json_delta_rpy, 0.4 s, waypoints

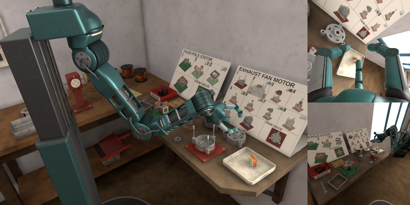R 598 -121 169, 81 4 -59, 29 -90 34, 51, tips 0 -33 152, 30 17 152, -29 17 152. Base. Camera 170 -848 732, 12 87 -49, 98 -19 -9

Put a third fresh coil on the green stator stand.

{"arm": {"position": {"x": 52.3, "y": -93.8, "z": -92.5}, "rotation": {"roll": -4.2, "pitch": 11.5, "yaw": -1.3}, "thumb": {"thumb_x": 0.0, "thumb_y": -0.1, "thumb_z": 0.0}, "index": {"index_x": 0.5, "index_y": 0.3, "index_z": 0.2}, "middle": {"middle_x": 0.0, "middle_y": -0.1, "middle_z": -0.1}}}
